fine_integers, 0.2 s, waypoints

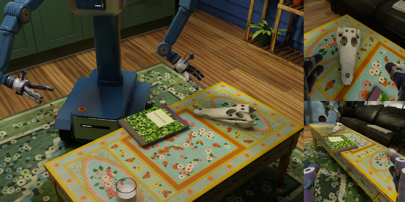R 621 -112 216, 2 96 -28, 96 5 26, 126, tips 0 -75 146, 12 74 147, -12 74 147. L 372 585 200, 18 76 -63, 98 -12 13, 115, tips 0 67 145, 12 -66 147, -12 -66 147. Camera 1998 588 1181, -82 -12 -56, -15 99 1
62052,-11164,21606,-12655,-16339,-12474,12610,0,-7493,14557,1152,7367,14672,-1151,7367,14672,37155,58479,19952,-18012,-16931,-9887,11546,0,6685,14549,1152,-6585,14663,-1152,-6557,14678

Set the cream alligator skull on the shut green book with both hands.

62072,-11177,21589,-12667,-16349,-12468,12610,0,-7487,14560,1151,7360,14675,-1151,7360,14675,37503,62956,22636,-17132,-15971,-9099,11563,0,6669,14551,1151,-6616,14656,-1151,-6500,14624
